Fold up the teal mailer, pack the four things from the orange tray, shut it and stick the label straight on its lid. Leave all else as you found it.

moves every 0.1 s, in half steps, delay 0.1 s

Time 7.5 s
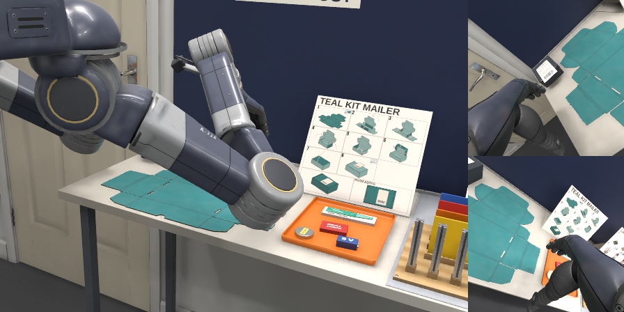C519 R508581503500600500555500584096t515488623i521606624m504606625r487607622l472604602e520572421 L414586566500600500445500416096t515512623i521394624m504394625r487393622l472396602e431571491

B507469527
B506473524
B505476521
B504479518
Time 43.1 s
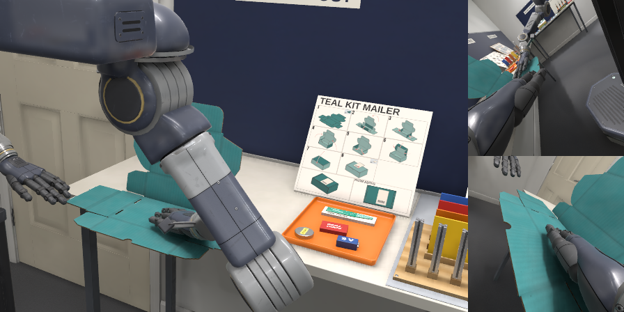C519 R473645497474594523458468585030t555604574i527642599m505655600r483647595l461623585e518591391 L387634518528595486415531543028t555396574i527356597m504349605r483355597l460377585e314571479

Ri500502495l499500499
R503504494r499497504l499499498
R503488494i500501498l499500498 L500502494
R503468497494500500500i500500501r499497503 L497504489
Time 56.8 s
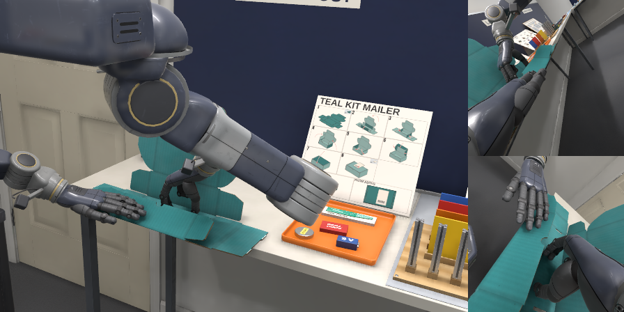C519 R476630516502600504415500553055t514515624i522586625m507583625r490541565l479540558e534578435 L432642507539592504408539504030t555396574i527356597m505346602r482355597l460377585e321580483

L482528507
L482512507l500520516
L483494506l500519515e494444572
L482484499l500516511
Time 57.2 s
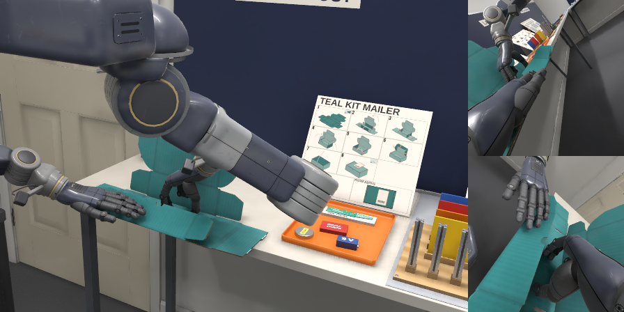C519 R476630516502600504415500553055t514515624i522586625m507583625r490541565l479540558e534578435 L432640507537593504407537506030t555396574i527356597m505346602r482359602l460381589e320576487

L479480490r499509507
L474480481r500504503
L473482471494502506500r501493495l498498499
L473488468496508504500r501489491l499494497
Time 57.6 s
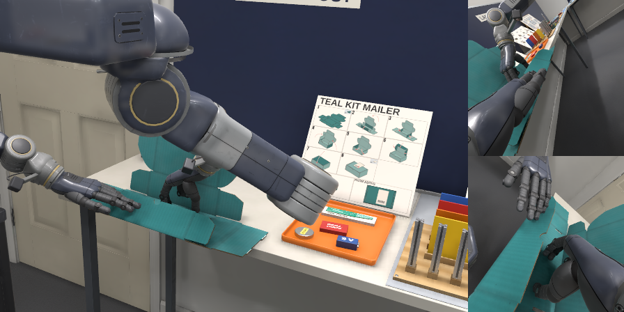C519 R476630517502600503415500552055t515514624i523585625m507583625r490541565l479540558e534578435 L427634504532595500405532504030t555396574i527356597m505346602r481370611l461396600e315565491

L471492469497510503500r501490491l499493496
L469494469499510501500r501494494l501493495
L467494471499510501500r500495494l501490491e483480466
L470496476499508501500l500490491e486472483
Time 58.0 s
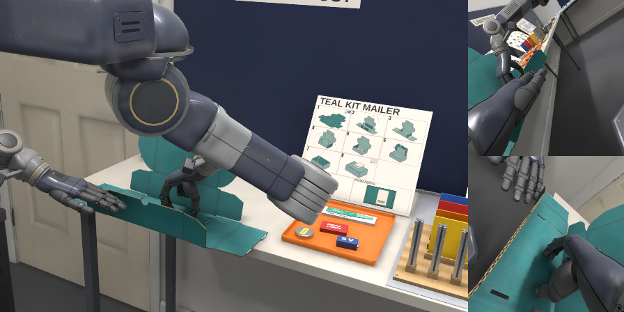C519 R476630517502600503415500552055t515514624i523585625m507583625r490541565l479540558e534578435 L420631497531595497405531511030t555396574i527356597m505346602r482358601l461387594e311561483

L476500482500504503500l499493493e489474489
L484500487500502503500l499496496e493482493
L493500496499502501500
hold
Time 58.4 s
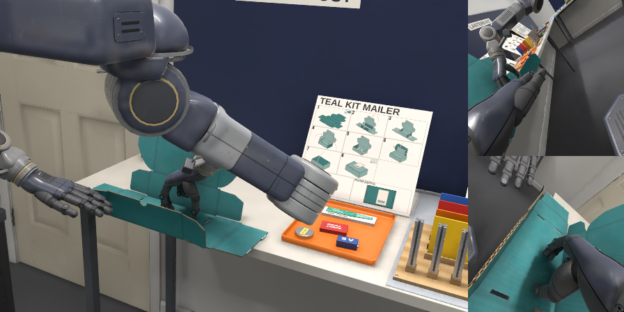C519 R476630517502600503415500552055t515514624i523585625m507583625r490541565l479540558e534578435 L415631493529596497405529514030t555396574i527356597m505346602r482355597l460378586e309557481

hold
hold
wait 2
L503502500
hold
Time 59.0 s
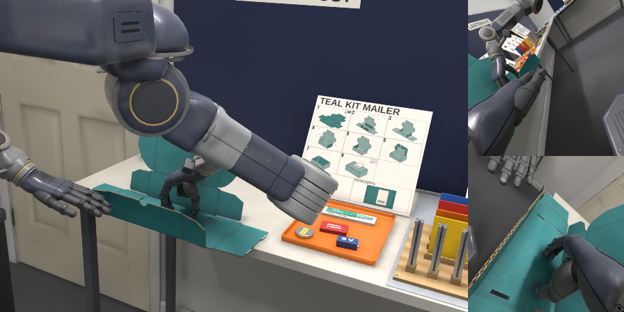C519 R476630517502600503415500552055t515514624i523585625m507583625r490541565l479540558e534578435 L415631493529596496405529514030t555396574i527356597m505346602r482355597l460377585e309557481

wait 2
Lt503502501i500502502
Lt519519512i499510511m500505505r501509509l500501501
Lt522547530i498522520m501521516r502546523l502519514
Lt500575544i498531523m502537521r506589506l511561515
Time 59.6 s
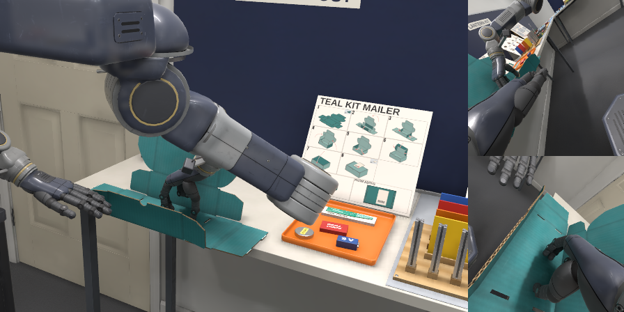C519 R476630517502600503415500552055t515514624i523585625m507583625r490541565l479540558e534578435 L415631493529596496405529514032t562400577i526359600m505348604r482357599l460377585e309558481

Lt456589539i498523514m502537515r507588465l518579485
Lt446570521i499516508m501523507r505554450l514558460
Lt456541503i499507503m500511501l511521465
Lt479518497m500505500l504502486
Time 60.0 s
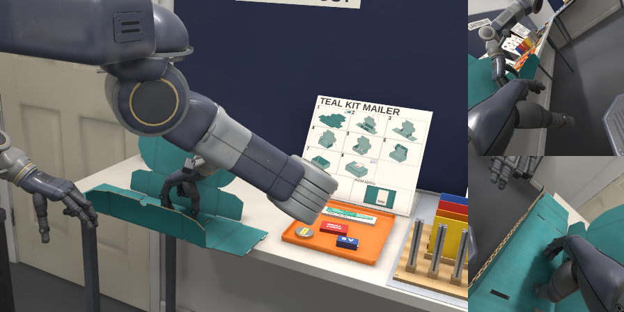C519 R476630517502600503415500552055t515514624i523585625m507583625r490541565l479540558e534578435 L415631493529596496405529514095t530501626i524391623m507390625r490459575l477461570e309558481

Lt490507498i500502501r500500494l502500494
L501500504497498500500t496501500i500502501m500502501l501500496
L501498507492494500500t498499500i500502501m500502500r500500498l500500498
L499496510486492500500t499496501m500503500r500500499l500500499
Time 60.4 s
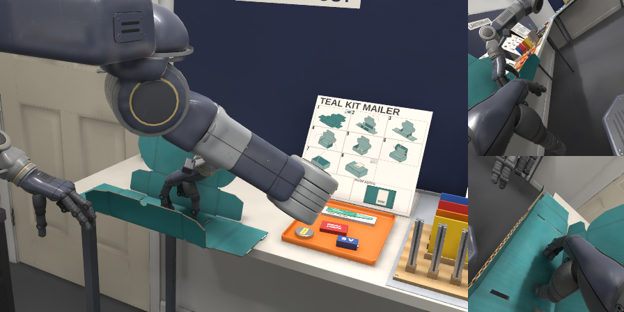C519 R476630517502600503415500552055t515514624i523585625m507583625r490541565l479540558e534578435 L415631494529596495405529513096t516512623i524394624m507394625r490460567l479461561e310558481

L497496514483490500500t500485503i500507502m500509500r500499498l500500498
L497496514480486500500t500495501i500505501m500505500r500499499l500500499
L497496514479486502500i500504500
L496496516479486502500t500494501i500503500m500504500
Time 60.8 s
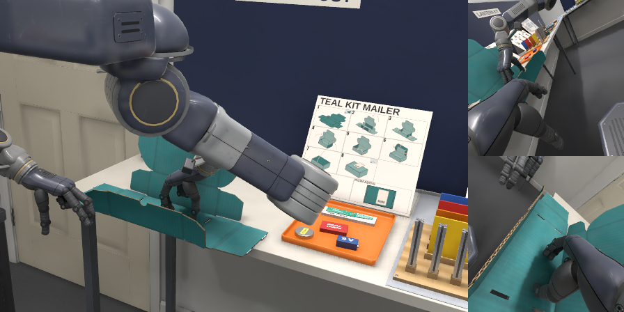C519 R476630517502600503415500552055t515514624i523585625m507583625r490541565l479540558e534578435 L414630496530594484405530499086t515503625i523401626m506401625r490460565l478461559e310558481

L495496514479486502500t500502499i500501499m500503500
L496496513479488502500t500501499i500504500m500505500
L496496513479488502500t500503498
L497496514480486500500t500498499i500505500m500505500e500494508
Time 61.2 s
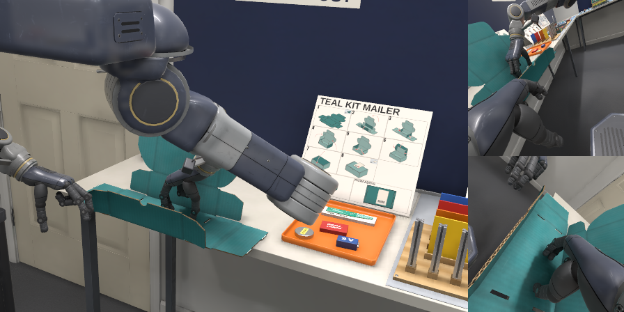C519 R476630517502600503415500552055t515514624i523585625m507583625r490541565l479540558e534578435 L413629499531591473405528487083t515502625i523404625m506405625r490460566l478461559e310558482

L496496513480486500500t500496500i500504500e499492507
L496496513479486502500t499495500i500504500m500505500e500496506
L497496511479488502500t500494500i500504500m500504500
L497496511480488500500t500495500i500504500m500505500
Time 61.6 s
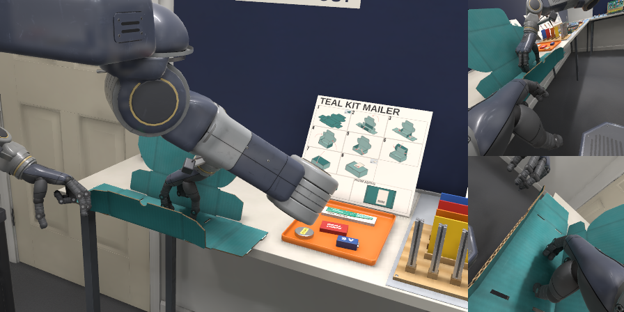C519 R476630517502600503415500552055t515514624i523585625m507583625r490541565l479540558e534578435 L412628502534585460407523471073t515498624i523410626m506411625r490460566l478461559e310557484

L497496511480486500500t500495500i500504500m500504500
L497496511479486502500t500495500i500504500m500505500
L496494510479488502500t500495500i500504500m500504500
L496494510479486502500t500495500i500504500m500505500
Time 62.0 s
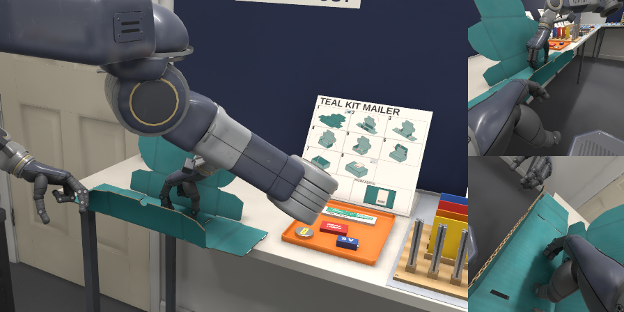C519 R476630517502600503415500552055t515514624i523585625m507583625r490541565l479540558e534578435 L411627504537579452410518460062t515493624i523414626m506416625r490460566l478461559e310557484

L497496511479486502500t500495500i500504500m500504500
L497496509480488500500t500496500i500505500m500505500
L497494509480488500500t500496500i500505500m500504500
L499494510479486502500t500496500i500505500m500505500e500492508
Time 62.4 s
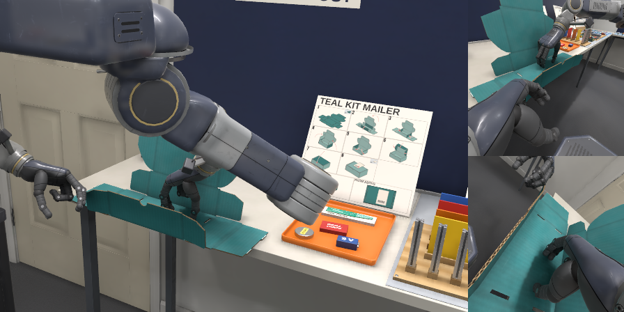C519 R476630517502600503415500552055t515514624i523585625m507583625r490541565l479540558e534578435 L410625506542571443415510449051t515487624i523420626m506422625r490460566l478461559e310557485

L499496510479486502500t500496500i500505500m500504500e500490511
L510506515484488502500t500496500i500505500m500503500
L530522524492492500500t500496500
L537524539497492500500t500498500m500501500
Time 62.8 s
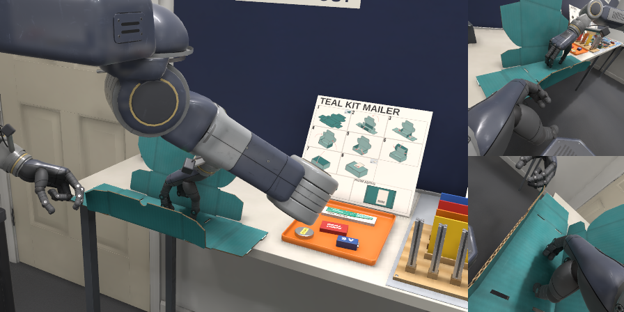C519 R476630517502600503415500552055t515514624i523585625m507583625r490541565l479540558e534578435 L411625508547562438420501440041t515482624i523426626m506427625r490460566l478461559e311556487

L532510553500490500500t500491499i500505499m500505499r500500499l501499499e520528525
L535496556503488503500t501484497i500509498m500508498r500500497l501500497e519522524
L549492545504488504500t499500500i500499500m500498500r500500501l500500501e519508535
L561490520506484506500t499506501m500494502e516490544
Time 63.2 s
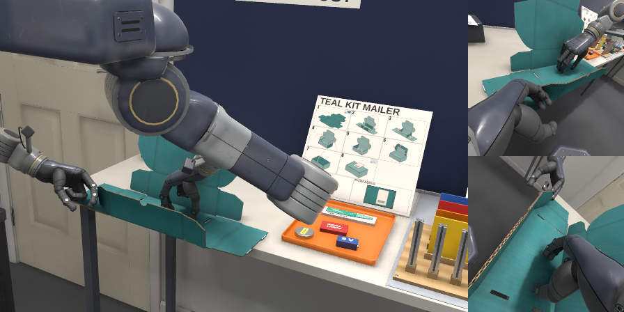C519 R476631517502600503415500552055t515513624i523585625m507583625r490541565l479540558e534578435 L419627519552562441425500434025t516473623i523432625m506433624r490460564l479461558e315562494

L566484495507478507500m500492502r500500502l500500502e515470548
L565482471507474504500i501496501m500497501e516460552
L559484451504476501500m500500499
L540490442503480500500m500501500
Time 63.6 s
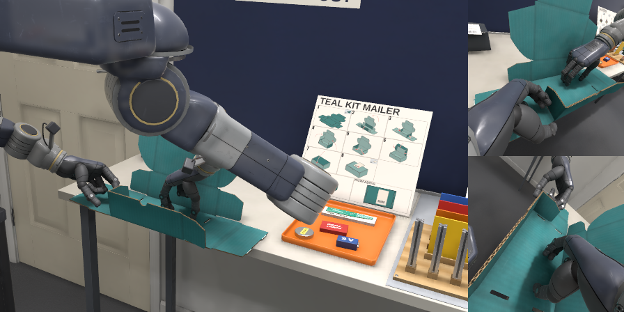C519 R476631517501600503415500552056t515513624i523585625m507583625r490541565l479540558e534578435 L434624518558566453438500422036t514479624i523428625m506427626r490460566l479461560e321555508

L516498438501488501500i501498500m500501500
L502504452
L500502477500498500500
Li500501500
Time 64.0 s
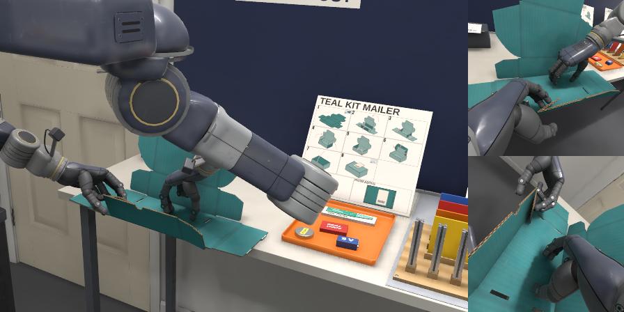C519 R476630517502600503415500552056t515513624i523585625m507583625r490541565l479540558e534578435 L437624507561567458444500417037t514479624i524426626m506427626r490460566l479461560e323553511

Li499502500
hold
L503502497m500502499
L501502493
L501502507500504500500
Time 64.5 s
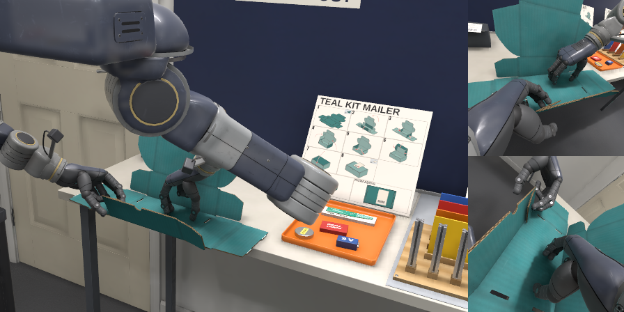C519 R476630517501600503415500552056t515513624i523585625m507583625r490541565l479540558e534578435 L437624506562567459444500417036t514479624i524428626m506427625r490460566l479461560e323554511

L506500540500508500500
L496500558500510500500t501502500i500498500m500499500
L475498551500510500500m500498500
L455498549500510500500
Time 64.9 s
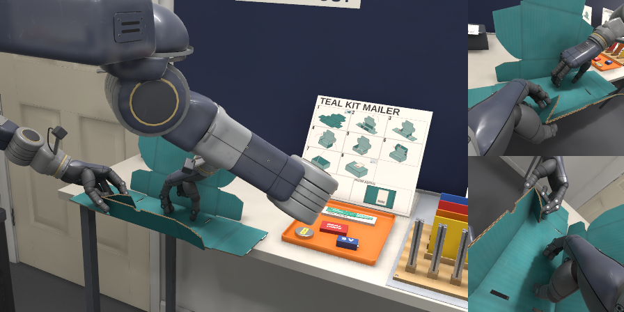C519 R476631517501600503415500552055t515514624i523585625m507583625r490541565l479540558e534578435 L436624515559567455439500420038t515480624i524426626m506427625r490460566l479461560e321555507

L441500560500508500500e474520447
L446506576t500498500i500502500m500501501
L466512590499500499500
L491514598t500497500m500501500
